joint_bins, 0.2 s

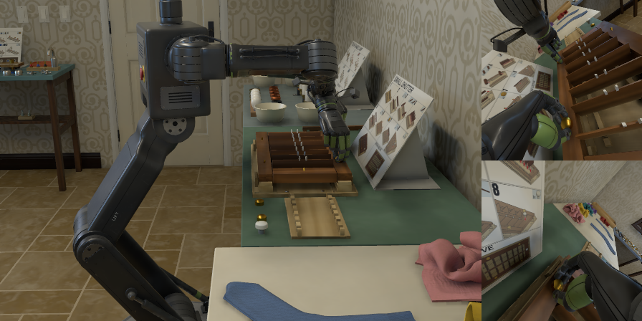R joints 91 14 -113 85 -100 103 -18, 480 -139 67, 0 -2 -100, 0 -100 2, 16, tips 13 29 124, 24 60 126, 6 60 125, -10 43 56, -22 42 51. L joints 69 30 -75 65 105 -68 -64, 550 109 67, 0 -1 -100, 0 100 -1, 16, tips 16 -30 124, 24 -63 125, 5 -59 125, -10 -43 56, -22 -42 51. Torso joints 434. Base. Camera -208 -1700 588, 23 93 -30, 97 -25 -2

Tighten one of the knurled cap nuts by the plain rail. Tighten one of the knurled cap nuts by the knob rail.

123 123 134 104 148 138 151 4 129 128 128 128 128 128 128 128 128 128 128 128 128 128 128 132 111 132 97 135 95 78 2 128 128 128 128 128 128 128 128 128 128 128 128 128 128 128 128 128 128 128
